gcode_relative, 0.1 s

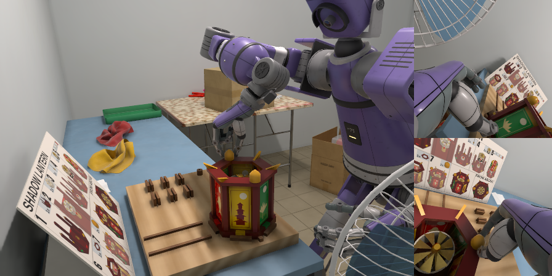R 442 -23 193, 0 0 -100, 85 -52 1, 7, tips 8 31 124, 16 62 125, 7 45 70, -10 42 61. L 340 229 113, 56 -82 -7, -81 -57 11, 70, tips 15 -4 124, 21 -89 126, 4 -89 125, -12 -90 122. Base. Camera 751 644 486, -33 -89 -32, -93 37 -5

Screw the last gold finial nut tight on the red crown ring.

T1 G91 G1 X0.0 Y0.0 Z0.0 A0.0 B0.0 C0.0 S0.0
T1 M100 (thumb) -1.7 -4.1 1.1
T1 M100 (index) -0.9 3.7 1.7
T2 G91 G1 X0.0 Y0.0 Z0.0 A0.0 B0.0 C0.0 S69.7
